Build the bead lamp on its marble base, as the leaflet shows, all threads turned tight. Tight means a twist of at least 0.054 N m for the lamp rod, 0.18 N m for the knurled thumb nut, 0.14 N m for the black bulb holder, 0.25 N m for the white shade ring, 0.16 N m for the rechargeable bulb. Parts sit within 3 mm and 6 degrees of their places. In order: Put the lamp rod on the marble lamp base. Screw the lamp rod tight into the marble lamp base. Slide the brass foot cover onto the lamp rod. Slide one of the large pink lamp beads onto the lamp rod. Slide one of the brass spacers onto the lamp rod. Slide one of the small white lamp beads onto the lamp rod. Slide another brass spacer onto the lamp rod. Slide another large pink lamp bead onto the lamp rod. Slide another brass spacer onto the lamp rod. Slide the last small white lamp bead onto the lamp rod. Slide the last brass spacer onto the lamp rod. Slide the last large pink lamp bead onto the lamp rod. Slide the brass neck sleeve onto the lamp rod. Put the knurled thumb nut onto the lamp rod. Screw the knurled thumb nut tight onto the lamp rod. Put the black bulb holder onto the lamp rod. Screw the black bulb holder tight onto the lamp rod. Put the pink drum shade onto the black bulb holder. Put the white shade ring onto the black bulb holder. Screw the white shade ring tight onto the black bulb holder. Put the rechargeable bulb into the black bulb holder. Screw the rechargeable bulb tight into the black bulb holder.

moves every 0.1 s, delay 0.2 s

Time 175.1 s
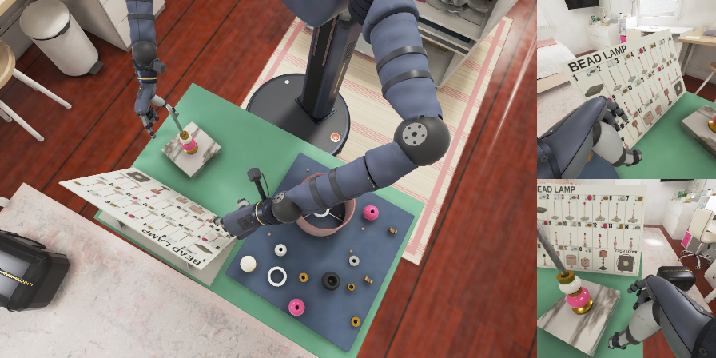C573 R417753374544582463436500423060t515496625i515597625m506543575r490541566l478539559e414672478 L477731296467586538577500564040t515493625i515418625m507457574r490460566l479461559e572644313

L540512453500479500500t500501500i500496500m500500501r500500501l500500501e513500503
L540514454500479500500
L539513454499478500500t500501500i500497500
L539514454499478500500
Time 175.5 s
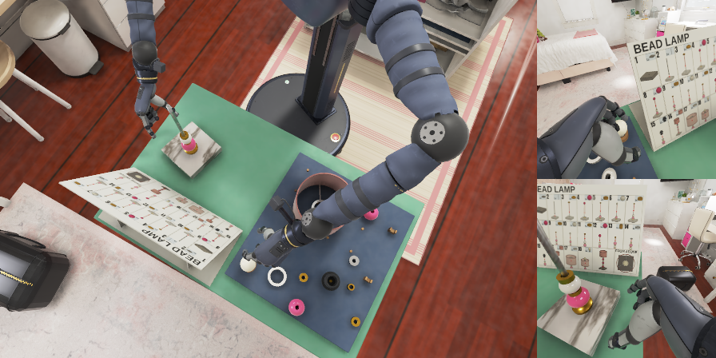C573 R417753374544582463436500423060t515496625i515597625m506543575r490541566l478539559e414671478 L496736272456586525550500587036t515489625i515419626m506457574r491460566l479461560e581645315

L539515454500479500500
L538515455500479499500
L534514459500481499500
L529515465499484500500
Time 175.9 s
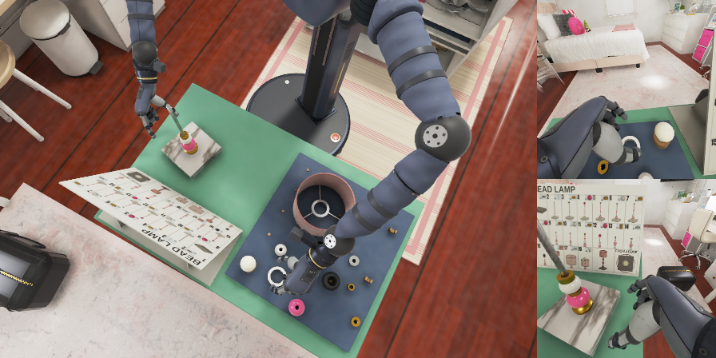C573 R417753374544582463436500423060t515496625i515597625m506543575r490541566l478539559e414671478 L511740255451586512524500597037t515489625i515417626m507457574r490460566l478461560e582649316

L518518479499489500500
L507520491
L501514498
L501507500
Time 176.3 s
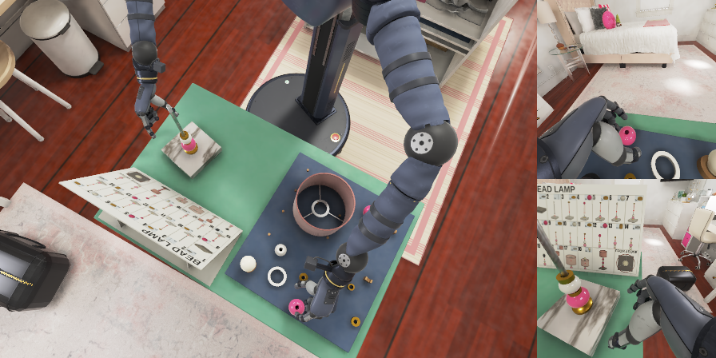C573 R417753374544582463436500423060t515496625i515597625m506543575r490541566l478539559e414671478 L523747239450586500500500600037t515489625i515417626m507457574r490460566l478461560e578657316

hold
hold
hold
L500509493
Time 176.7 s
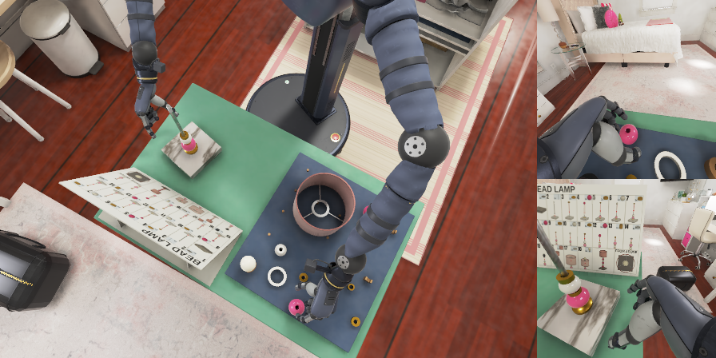C573 R417753374544582463436500423060t515496625i515597625m506543575r490541566l478539559e414671478 L523750239450587500500500600037t515489625i515417626m507457574r490460566l478461560e578659316

L500516488
L500521490
L500521494
L500521498
